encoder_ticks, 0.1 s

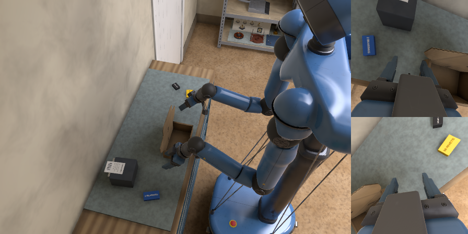R joints -8 -7 117 -14 -79 40, 495 -212 109, 53 -17 -83, -51 -85 -15, 67. L joints -12 -8 117 -9 -74 20, 501 158 110, 59 2 -81, 11 -99 5, 62. Torso joints 703. Base. Camera 280 836 1336, 16 -60 -78, -97 -26 0
1959,1963,3382,1890,1147,2508,67,1907,1954,3380,1945,1209,2272,62,703,0,0,2048

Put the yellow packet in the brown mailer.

2040,2015,3331,1886,1066,2560,67,1997,1999,3349,1983,1124,2226,64,703,0,0,2048
